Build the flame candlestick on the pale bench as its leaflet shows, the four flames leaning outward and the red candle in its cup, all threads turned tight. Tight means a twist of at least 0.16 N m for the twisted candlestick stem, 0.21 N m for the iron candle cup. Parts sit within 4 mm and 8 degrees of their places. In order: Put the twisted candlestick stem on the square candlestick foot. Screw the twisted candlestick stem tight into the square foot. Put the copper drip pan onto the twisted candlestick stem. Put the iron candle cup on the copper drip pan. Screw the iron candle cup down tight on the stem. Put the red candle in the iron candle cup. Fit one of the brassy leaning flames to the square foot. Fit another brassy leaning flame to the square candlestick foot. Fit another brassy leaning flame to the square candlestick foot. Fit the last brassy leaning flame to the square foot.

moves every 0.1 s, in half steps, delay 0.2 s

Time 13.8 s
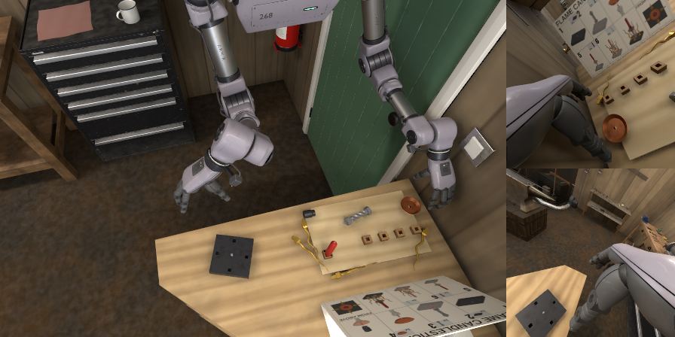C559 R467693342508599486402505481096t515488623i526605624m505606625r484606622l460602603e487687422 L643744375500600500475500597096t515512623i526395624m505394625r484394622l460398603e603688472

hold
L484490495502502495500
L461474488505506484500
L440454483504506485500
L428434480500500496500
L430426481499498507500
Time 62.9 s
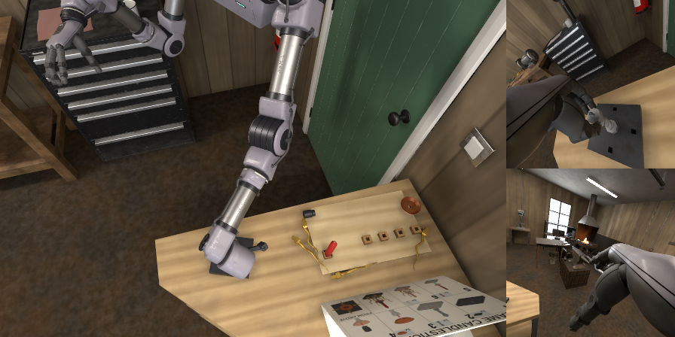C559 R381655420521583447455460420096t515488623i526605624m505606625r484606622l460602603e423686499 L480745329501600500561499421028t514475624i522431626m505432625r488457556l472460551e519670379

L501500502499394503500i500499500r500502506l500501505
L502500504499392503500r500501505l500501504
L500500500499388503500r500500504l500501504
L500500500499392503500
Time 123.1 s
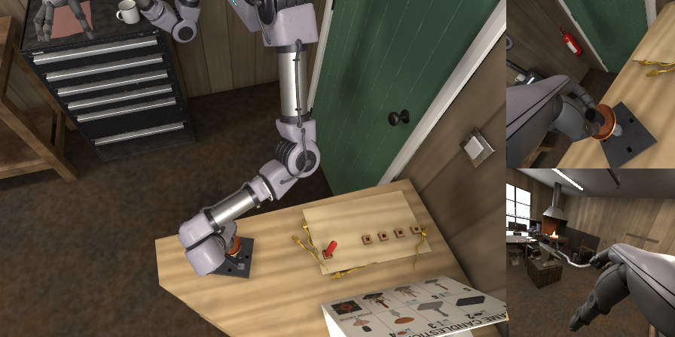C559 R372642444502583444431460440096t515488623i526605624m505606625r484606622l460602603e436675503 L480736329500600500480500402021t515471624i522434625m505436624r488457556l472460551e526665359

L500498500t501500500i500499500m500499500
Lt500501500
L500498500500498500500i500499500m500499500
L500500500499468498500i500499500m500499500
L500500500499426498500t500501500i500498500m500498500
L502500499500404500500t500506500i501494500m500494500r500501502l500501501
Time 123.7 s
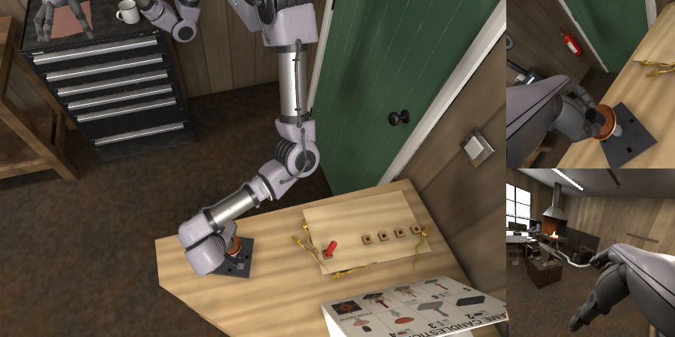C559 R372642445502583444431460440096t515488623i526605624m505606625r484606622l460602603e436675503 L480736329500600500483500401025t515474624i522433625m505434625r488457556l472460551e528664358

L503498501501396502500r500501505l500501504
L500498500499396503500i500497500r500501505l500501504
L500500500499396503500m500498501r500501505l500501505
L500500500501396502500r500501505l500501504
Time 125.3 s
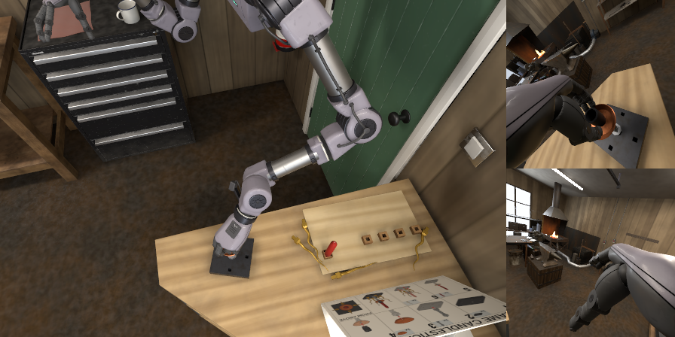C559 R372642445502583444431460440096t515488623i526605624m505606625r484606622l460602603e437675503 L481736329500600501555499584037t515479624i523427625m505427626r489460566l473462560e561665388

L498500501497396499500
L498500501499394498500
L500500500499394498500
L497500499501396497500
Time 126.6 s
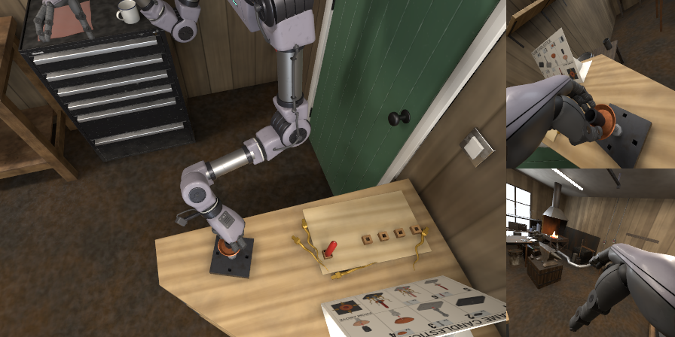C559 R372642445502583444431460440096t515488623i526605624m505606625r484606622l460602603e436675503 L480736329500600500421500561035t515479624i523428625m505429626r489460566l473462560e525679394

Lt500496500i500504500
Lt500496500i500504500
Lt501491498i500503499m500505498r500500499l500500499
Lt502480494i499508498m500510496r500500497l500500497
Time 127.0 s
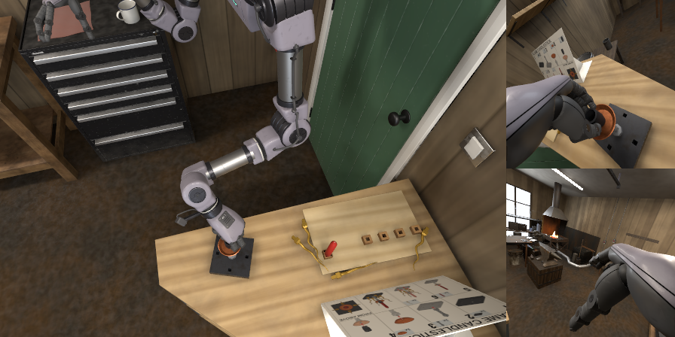C559 R372642445502583444431460440096t515488623i526605624m505606625r484606622l460602603e436675503 L480736329500600500421500561024t515473624i522434625m505435626r489460566l473462560e525679393

L500500500500512500500t502478493i499509497m500511495
L499500498500550500500i499510497m500512495r500500497l500500498
L501500497501586502500t502482495m500511496r500500497l500500498
L502498499499602503500i499509498l500500498
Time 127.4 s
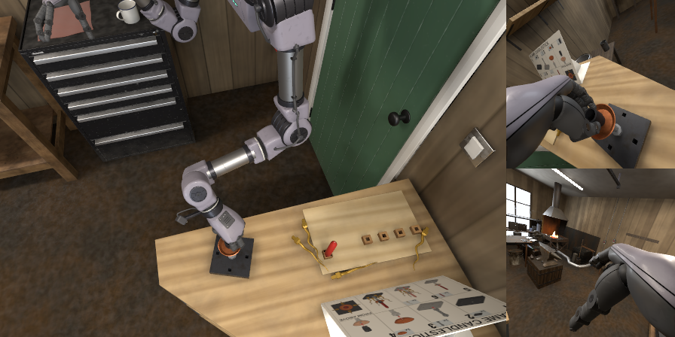C559 R372642445502583444431460440096t515488623i526605624m505606625r484606622l460602603e436675503 L480736329501600501431500573021t515471624i522435625m505436625r489460563l473462557e529679395

L502498499498604501500t502481494r500500497l500500498
L499500498498604501500t501482494i499508498m500509496l500499498
L499500498501602502500t501484495i500506498m500508497r500499497l500499498
L500498500501606502500t501487497i500504499m500506498l500499498
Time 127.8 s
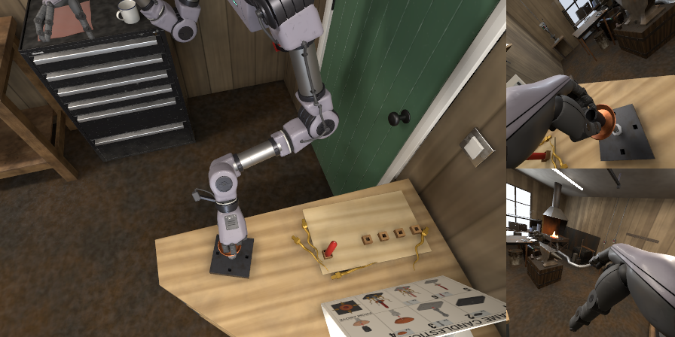C559 R372642445502583444431460440096t515488623i526605624m505606625r484606622l460602603e436675504 L480736329501600500500500600021t515472624i522435625m505437625r489460559l473462554e549673396

L500500500501604502500t501488497m500505498r500499498l500499498
L499500498502602504500t500489497r500499498
L499498498502602504500t500490497i500504499l500499499
L500498500501592502500r500499499l500499499
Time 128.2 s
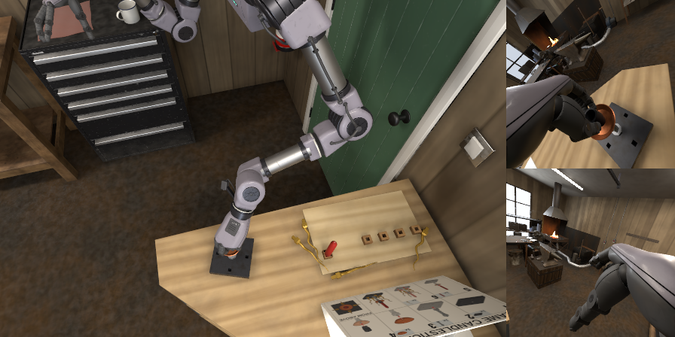C559 R372642444502583444431460440096t515488623i526605624m505606625r484606622l460602603e436675504 L480736329501600500571499571022t515472624i522435625m505437625r488458557l472461552e565660383

L499498498503582501500t500489497
L501500497503578501500t500486497i500506499m500507498
L501500497502578499500t500484496i500507498m500508497
L499500498502576499500
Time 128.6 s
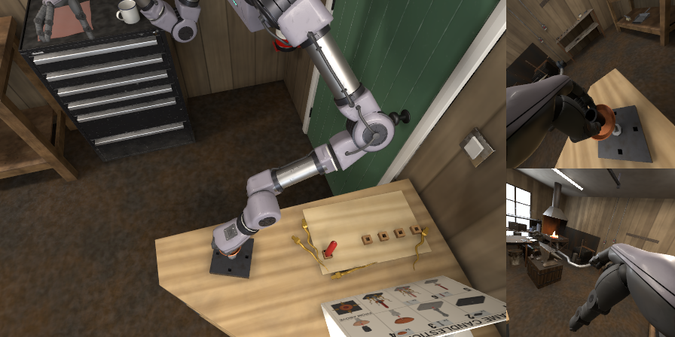C559 R372642445502583444431460440096t515488623i526605624m505606625r484606622l460602603e436675503 L480736329500600499599500513021t515472624i522435625m505437625r488457556l472460551e567648365

L499500498502582499500t500487496i500506498m500507497
L499498498503592501500t499488497i500505499m500506498
L500498500503598501500t499489497
L500498500504602498500
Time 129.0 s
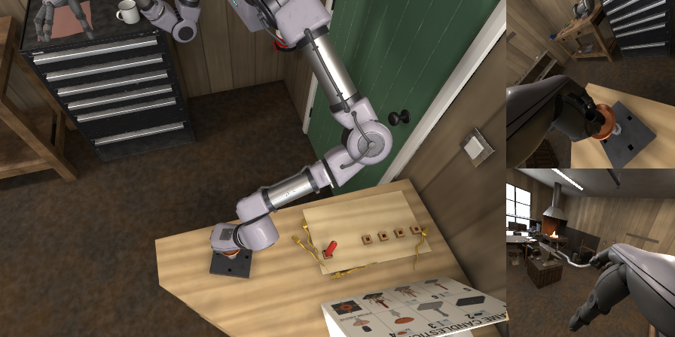C559 R372642445501583444431460440096t515488623i526605624m505606625r484606622l460602603e437675503 L481736329500600499589499454021t515471624i522434625m505437625r488457556l472460551e559645354

L497498499504604498500
L497498499502604499500t500490498
L500498500501602497500t500491498m500506498
L500498500501602497500i500505499
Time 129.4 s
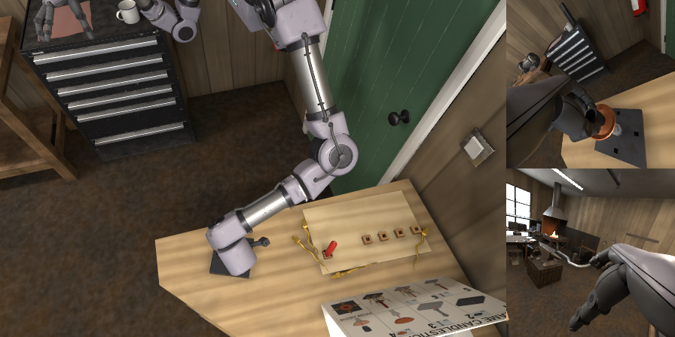C559 R372642445501583444431460440096t515488623i526605624m505606625r484606622l460602603e437675503 L480736329499600499531500405022t515472624i522434625m505436626r488457556l472460551e540657355

L498498501501574497500t500492498i500504499m500505498
L498498501501532497500t500493498
Lt499493498i500503499
hold
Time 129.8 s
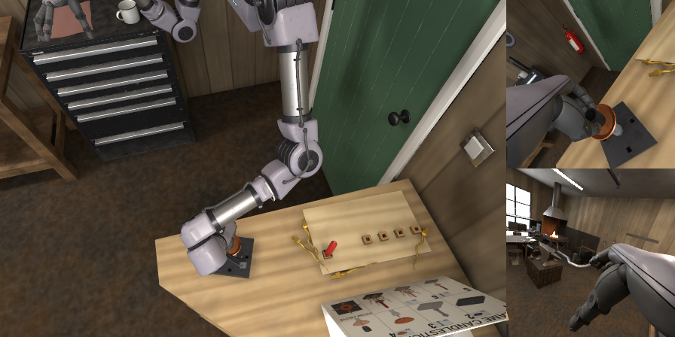C559 R372642445501583444431460440096t515488623i526605624m505606625r484606622l460602603e437675503 L480736329499600500480500402022t515472624i522434625m505436626r488457556l472460551e526664359

hold
Lt500496499i500501499m500502499
Lt501500500i500500501m500499500
Lt500501500i500499500
L500498500500498500500m500499500
L500500500499468498500t500501500i500499500m500499500
L499500498499428498500t500502500i500498500m500498500
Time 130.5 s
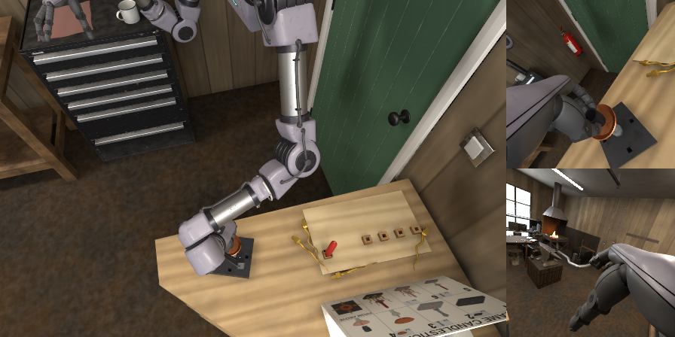C559 R372642445502583444431460440096t515488623i526605624m505606625r484606622l460602603e436675503 L480736329500600500480500402025t515474624i522433625m505435626r488457556l472460551e526664359

L504500498500404500500t500505500i501494500m500494500r500501502l500501501
L503500501501396502500t500505500m500493500r500501505l500501504
L501500502501398502500i500497500r500503506l500501504
L500500500501398502500t500501500r500502506l500501505
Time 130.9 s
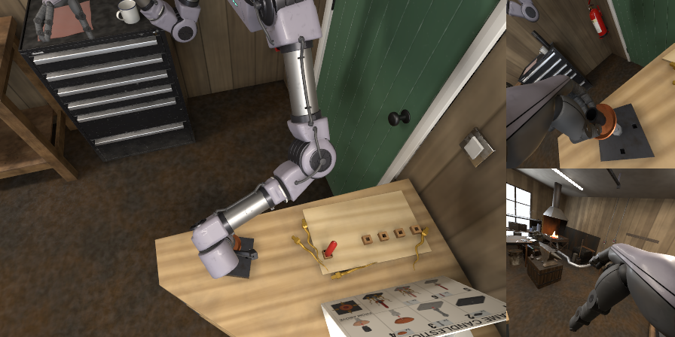C559 R372642444502582444431460440096t515488623i526605624m505606625r484606622l460602603e436675504 L480736329501600500534499406032t515477624i523429625m505431626r488458557l472460551e542656355

L502500499499398503500r500501505l500501504
L503500501498402501500r500500504l500501504
L501500502499408503500
L499500503499414503500
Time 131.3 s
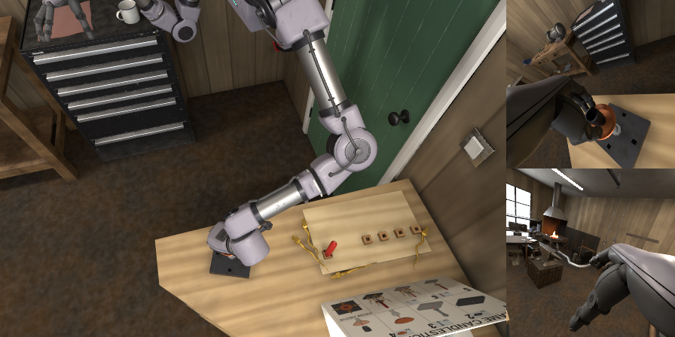C559 R372642444502582443431460440096t515488623i526605624m505606625r484606622l460602603e436675504 L481736329502600500589498454037t515479624i523427625m505427626r489460564l473462557e560645354

L499500503499418503500
L499500503499420503500
L498500501496422502500
L499500503496416502500
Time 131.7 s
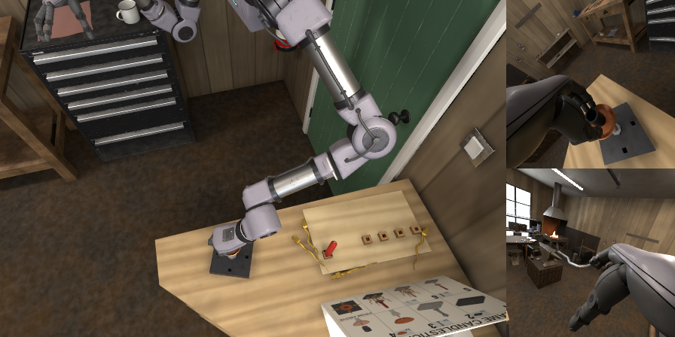C559 R372642445502583444431460440096t515488623i526605624m505606625r484606622l460602603e436675504 L480735329501600501599499515037t515479624i523427625m505427626r489460566l473462559e567649366

L501502502498408501500
L500502500497400499500
L497500499497396499500
L498500501497398499500
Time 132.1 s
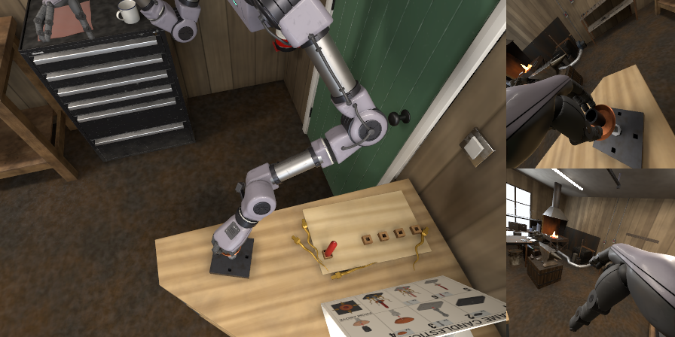C559 R372642444502583444431460440096t515488623i526605624m505606625r484606622l460602603e437675503 L481736329500600501569499572037t515479624i523427625m505427626r489460566l473462559e564662384

L500500500497396499500
L500500500499396498500
L500500500499396498500
L500500500498398496500
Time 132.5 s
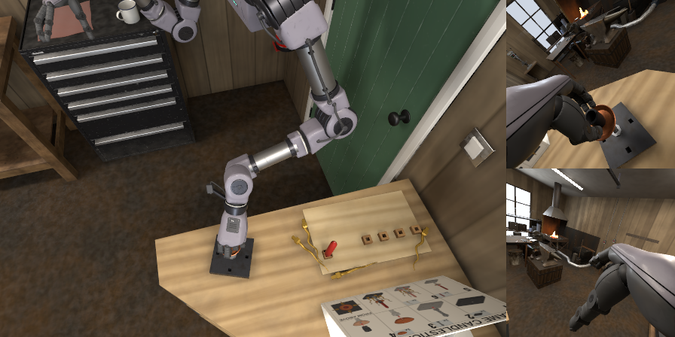C559 R372642445501583444431460440096t515488623i526605624m505606625r484606622l460602603e437675503 L480735329499600501500499600037t515479624i523427625m505427626r489460566l473462559e548674396

L499500503498396496500
L498500501501416497500
L500500500501456497500
hold
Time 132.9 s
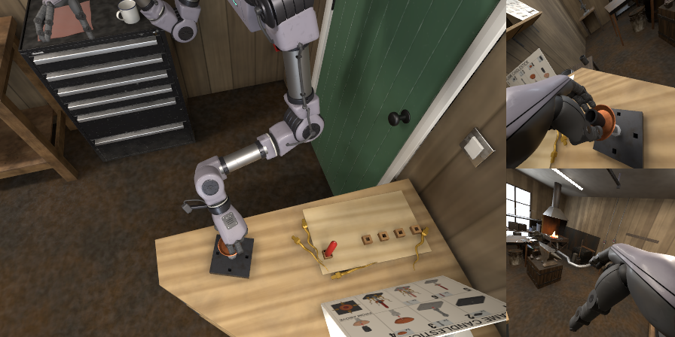C559 R372642445501583444431460440096t515488623i526605624m505606625r484606622l460602603e437675503 L480735329499600500432499574037t515479624i523427625m505427626r489460566l473462559e529679395

L502500504
hold
Lt500497500i500503500m500504499
Lt500495500i500505500m500506499
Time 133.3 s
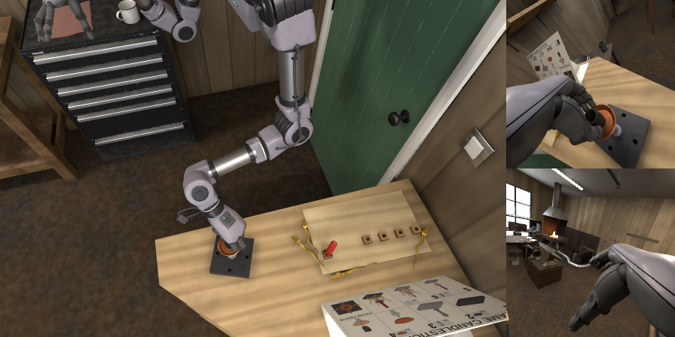C559 R372642445502583444431460440096t515488623i526605624m505606625r484606622l460602603e437675503 L480735329500600500425500566037t515479624i523427625m505427626r489460566l473462559e527679394

Lt500495500
Lt500496500i500505500m500504500
Lt500496500i500504500m500503500
Lt500496499i500502500m500501500
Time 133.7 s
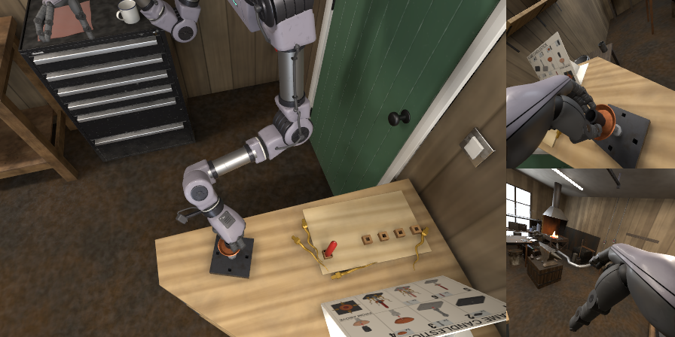C559 R372642445502583444431460440096t515488623i526605624m505606625r484606622l460602603e436675503 L480735329500600500425500566027t515474624i522432625m505433625r489460566l473462559e527679394

Lt501483495i499508497m500507497r500499498l500500498
Lt503473490i499513496m500512495r500500497
L500500500500518500500t503473490i499513496m500512495r500500497l500500498
L502500499500558500500i499514496m500512496r500500497l500500498
L502500499500590500500t503476492r500500497l500500498
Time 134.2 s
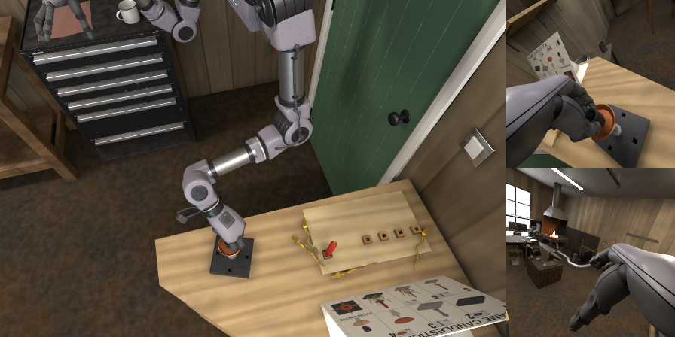C559 R372642445502583444431460440096t515488623i526605624m505606625r484606622l460602603e436675503 L480735329500600500426500567021t515471624i522435625m505435624r489460564l473462557e528679395

L502500499500602500500i499513496m500511496r500500497l500500498
L502500499501604502500t502479493i499510497m500509497r500500497l500500498
L501500497499602503500t501483495i499508498m500506498r500499497l500499498
L501500497499604503500t501487496i500506498m500505498l500499498
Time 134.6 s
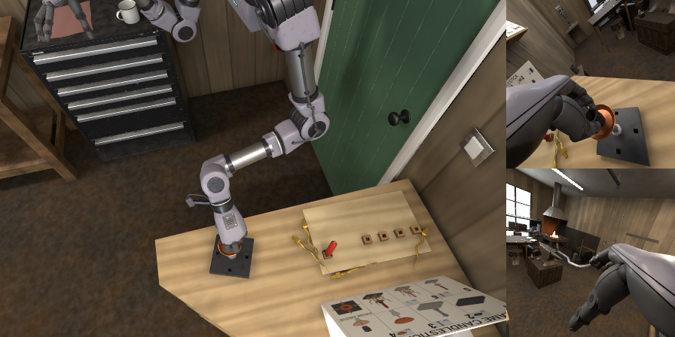C559 R372642445502583444431460440096t515488623i526605624m505606625r484606622l460602603e436675504 L480735329501600501481500598020t516471624i522435625m505436624r489460560l473462555e547674397

L500500500501602502500t500489497i500505499m500503499r500499498l500499498
L502500499501602502500t500490498i500504499m500502499r500499498l500499498
L499500498501600502500t500488497i500505499m500504499r500499499
L501500497501598502500t501485496i499507498m500505498r500499499l500499499
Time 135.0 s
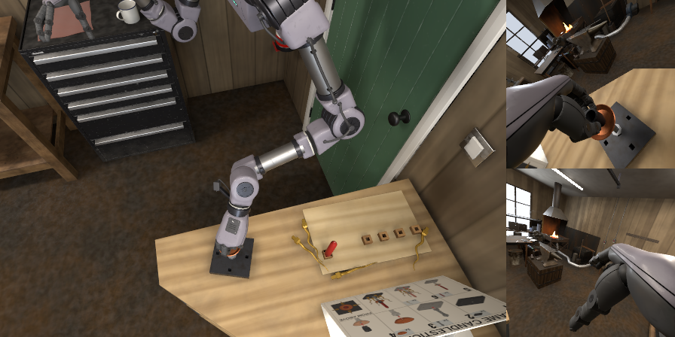C559 R372642444502583444431460440096t515488623i526605624m505606625r484606622l460602603e436675504 L480736329501600500554499584022t515472624i522435625m505436625r488459557l472461552e564662385

L501500497501588502500
L499500498503582501500r500499500
L501500497503580501500
L501500497502578499500t501484495i499507498m500505498
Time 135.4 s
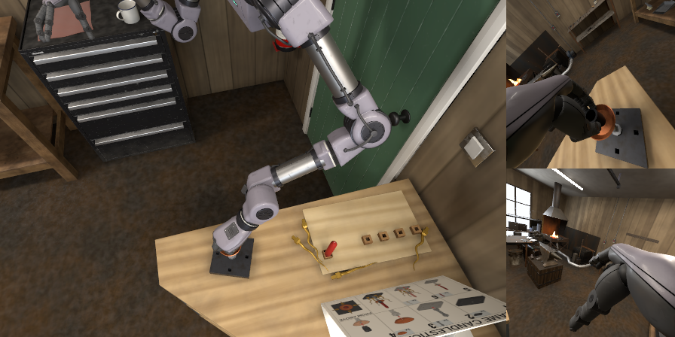C559 R372642445502583444431460440096t515488623i526605624m505606625r484606622l460602603e436675503 L480736329500600499595500530021t516472624i522435625m505436624r488457556l472460551e568650367

L499500498502580499500t500483495i499508498m500506498
L499500498502588499500t500483495i499509498
L499498498503594501500t500482494i499510497m500507497
L497498499503598501500t500483495
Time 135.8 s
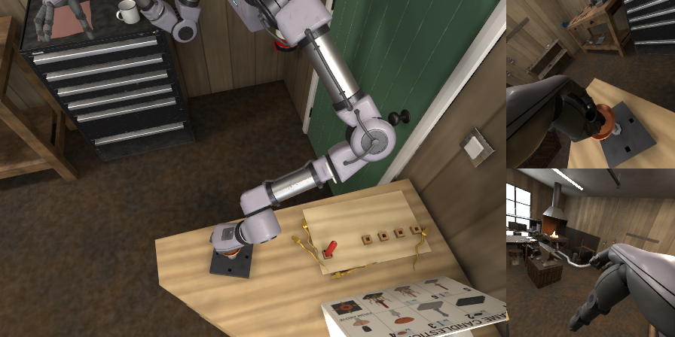C559 R372642444502583444431460440096t515488623i526605624m505606625r484606622l460602603e437675503 L481736329501600499595499470021t516471624i522434625m505436624r488457556l472460551e560645354

L497500499503602501500m500507498
L497498499502604499500
L498498501501602497500
L498500501501602497500
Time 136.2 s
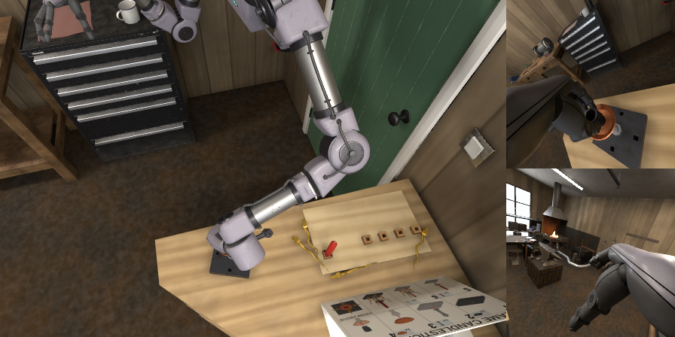C559 R372642444501583444431460440096t515488623i526605624m505606625r484606622l460602603e437675503 L481736329499600499550500413021t516471624i522435625m505436625r488457556l472460551e543655354

L498498501501594497500t500485496i499508498
L498498501501556497500
Lt500486496m500506498
Li500507498m500505498
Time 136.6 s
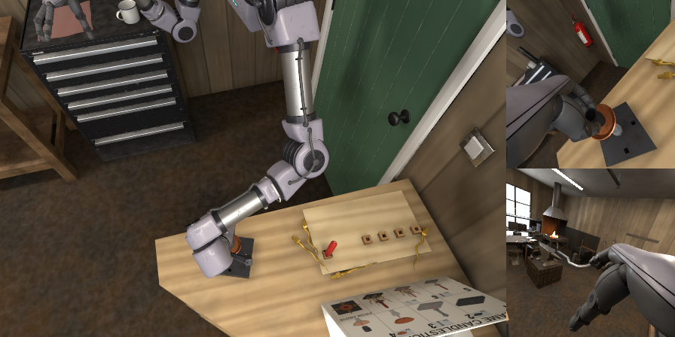C559 R372642445501583444431460440096t515488623i526605624m505606625r484606622l460602603e437675503 L480736329499600500484500401021t515471624i522435625m505436625r488457556l472460551e527664359

Lt500490497i500506498m500504498
Lt500494499i500503499m500502499
Lt500498500i500501500m500501500
Lt500499500i500499500m500500501
Lt500500499m500499500
L500500500500488500500t500500499i500499500
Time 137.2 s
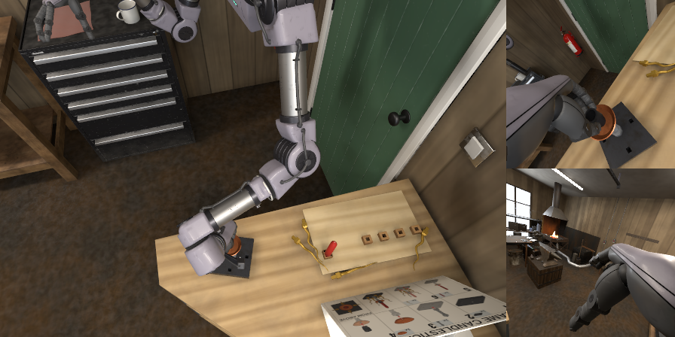C559 R372642445502583444431460440096t515488623i526605624m505606625r484606622l460602603e436675503 L480736329500600500480500402024t515473624i522434625m505435625r488457556l472460551e526665359

L500500500500448500500t500501500i500499500m500499500
L502500499500410500500t500503500i500497500m500497500
L502500499500394500500t500506500i501494500m500493500r500501503l500501503
L500500500500390500500t500505500i500495500r500503506l501502505
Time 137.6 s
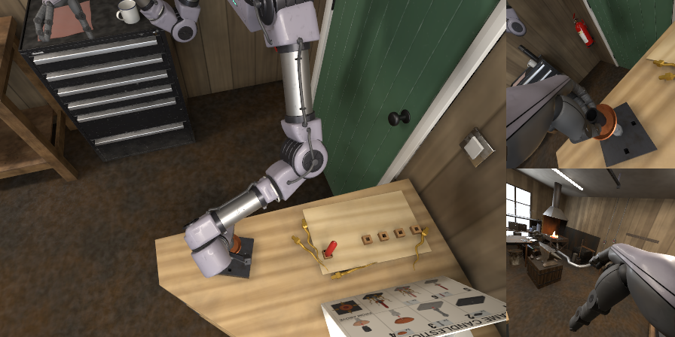C559 R372642445502583444431460440096t515488623i526605624m505606625r484606622l460602603e436675504 L480736329500600500516500401027t515475624i522432625m505433625r488457556l472460551e535660356

L500500500501388502500r500503507l501502506
L503500501499394503500r500501506
L503500501499400503500r500500504l500501503
L503500501499410503500
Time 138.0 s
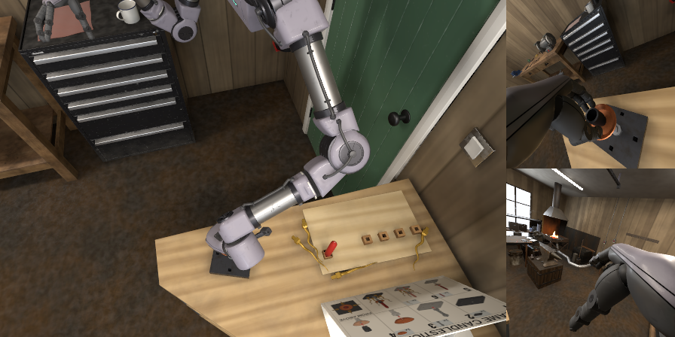C559 R372642444502582443431460440096t515488623i526605624m505606625r484606622l460602603e436675504 L480736329502600500582499443037t515479624i523427625m505427625r489460563l473462557e555648354

L500500500499416503500
L499500503499418503500r500500501l500500501
L497500504499420503500
L499500503498418501500
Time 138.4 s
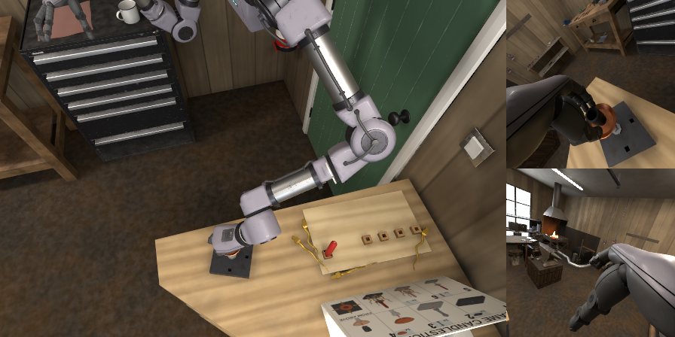C559 R372642445502583444431460440096t515488623i526605624m505606625r484606622l460602603e436675504 L481736329501600501600499504038t515480624i523427625m505427625r489460566l473463559e566646361

L501500502496416502500
L501502502496410502500
L498502501497400499500
L497500499497394499500
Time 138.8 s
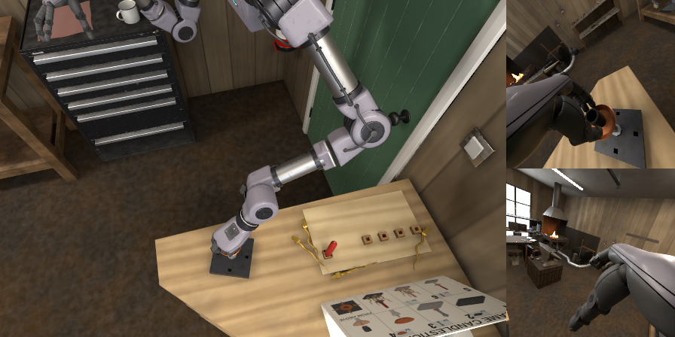C559 R372642445502583444431460440096t515488623i526605624m505606625r484606622l460602603e436675503 L481735329500600501578499562038t515480624i523427625m505427625r489460566l473463560e567657379

L498500501497388499500
L500500500497388499500
L500500500499390498500
L500500500498390496500
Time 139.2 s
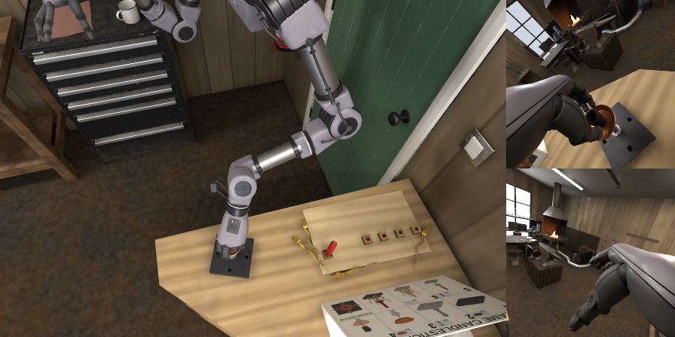C559 R372642445501583444431460440096t515488623i526605624m505606625r484606622l460602603e437675503 L480735329499600501509499600038t515480624i523427625m505427625r489460566l473463560e553671395

L498500501498390496500
L499500503500404496500
L500498500500442496500
hold
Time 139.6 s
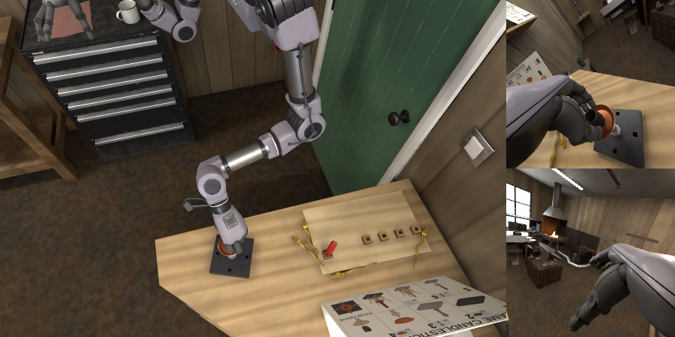C559 R372642445501583444431460440096t515488623i526605624m505606625r484606622l460602603e437675503 L480736329499600500436499577038t515480624i523427625m505427625r489460566l473463560e531679396

hold
L500500500500500500500
hold
hold
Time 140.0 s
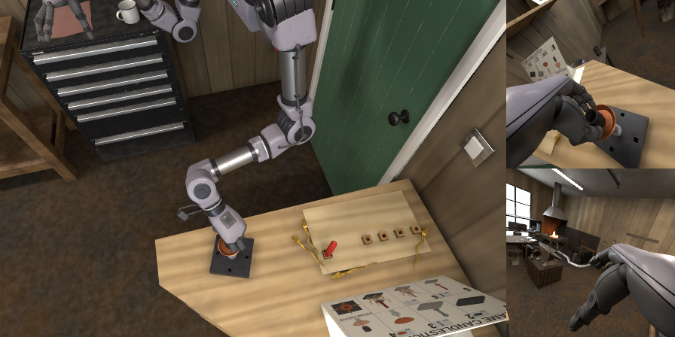C559 R372642445502583444431460440096t515488623i526605624m505606625r484606622l460602603e437675503 L480735329500600500430500572038t515480624i523427625m505427625r489460566l473463560e529679395

Lt500498500i500502500m500502500
Lt500496500i500505500m500505500
Lt500496500
Lt500496500i500505500m500505500
Lt500497500i500505500m500504500
Lt500497500
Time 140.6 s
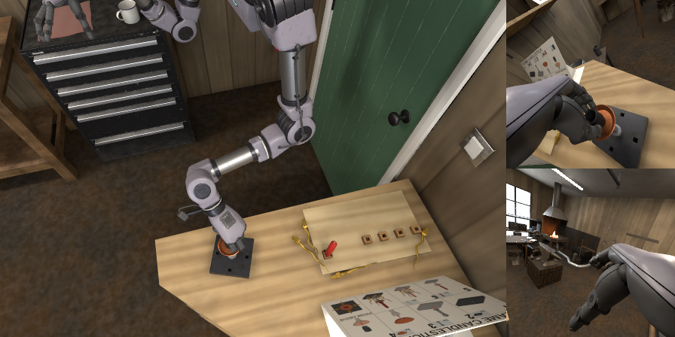C559 R372642445502583444431460440096t515488623i526605624m505606625r484606622l460602603e436675503 L480735329500600500430500572029t515476624i522431625m505432625r489460566l473463560e529679395

Lt500497500
Lt501492498i500505498m500504498r500500499
Lt502477493i499512496m500511495r500500497l500500498
Lt503468487i499517494m500516493
L500500500500514500500t503471489i499515495m500514494r500500497l500500497
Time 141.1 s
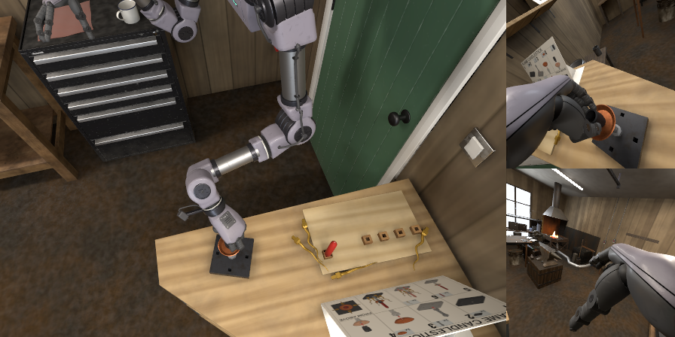C559 R372642445502583444431460440096t515488623i526605624m505606625r484606622l460602603e436675503 L480735329500600500430500572022t515472624i522436625m505436625r489460565l473463559e529679395

L500500500500554500500t503473490m500513495r500500497
L502500499500592500500t502475491l500500498
L502500499500606500500t502479493i499512497m500511496r500500497l500500498
L502500499500612500500t502483495i499509498m500508498l500500498
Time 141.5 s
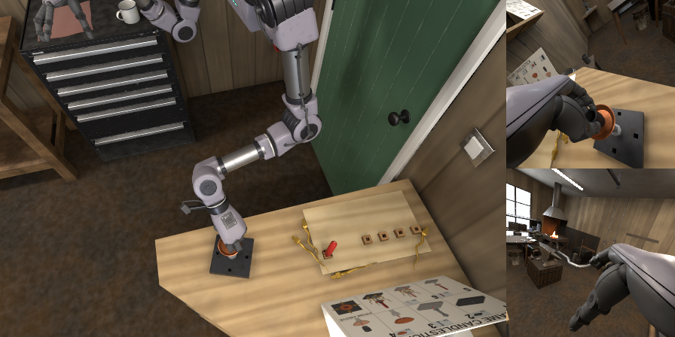C559 R372642445502583444431460440096t515488623i526605624m505606625r484606622l460602603e436675504 L480736329500600500460500592020t515472624i522436625m505436624r489460561l473463556e538677397

L502500499501612502500t501486496i499507498m500506498r500499497l500500498
L502500499501610502500t501490498i500505499m500504499r500499497l500499498
L502500499501610502500t500493498i500504499m500502499l500499498
L502500499501610502500t500494498i500503499r500499499
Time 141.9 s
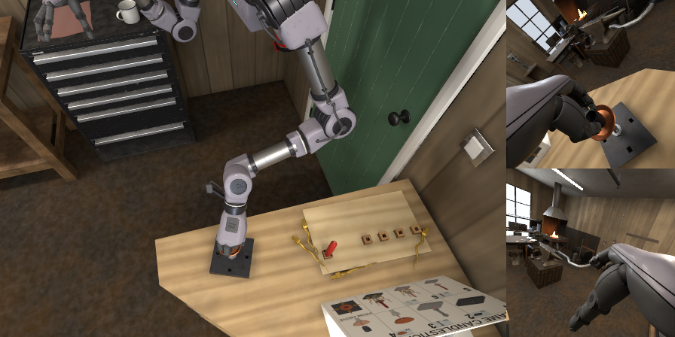C559 R372642445502583444431460440096t515488623i526605624m505606625r484606622l460602603e436675504 L480735329501600500540500592022t516473624i522436625m505437625r488459558l473462553e559667390

L502500499502598504500l500499499
L502500499501588502500t499490498i500505499m500503499
L502500499503582501500t500484496i499508498m500506498r500500501l500499500
L501500497502580499500t501476492i499512496m500510496l500499500
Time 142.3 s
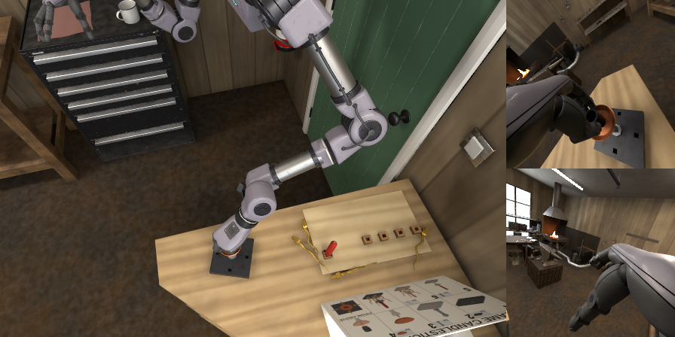C559 R372642445502583444431460440096t515488623i526605624m505606625r484606622l460602603e436675503 L480736329500600499592500540022t516473624i522436625m505436625r488458556l473461552e568653373

L501500497502578499500t501478493r500499500
L501500497502582499500t501480494i499511497m500509497r500499499l500499499
L501500497502582499500t501481494
L501498497503588501500t500483495i499510497m500507497
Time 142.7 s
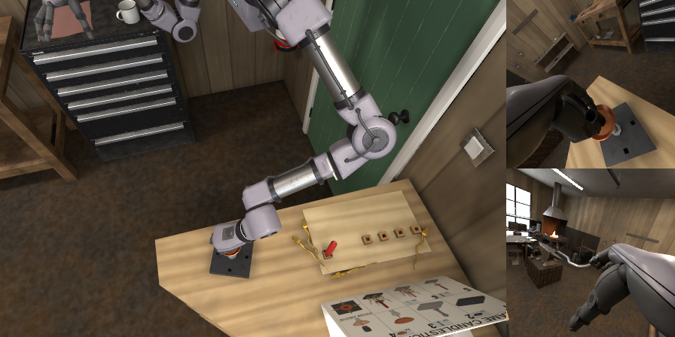C559 R372642445502583444431460440096t515488623i526605624m505606625r484606622l460602603e437675503 L480736329501600499598499481021t516472624i522436625m505437625r488457557l472460552e563644357

L499498498503598501500t500486496i499509497m500507497
L499500498502608499500t500488497i499508498m500506498
L499498498502612499500t500489497
L499498498501610497500i499507498m500505498
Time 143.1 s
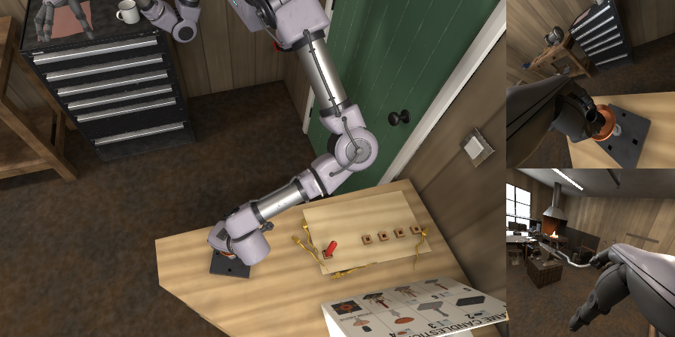C559 R372642445501583444431460440096t515488623i526605624m505606625r484606622l460602603e437675503 L481736329499600499562500421021t515472624i522436625m505436625r488457556l472460551e549652354

L499500498501612497500
L497498499501598497500t500489498
L497498499501554497500t500488497i499508498m500506498
L497498499501520497500t500486497i499509498m500507498
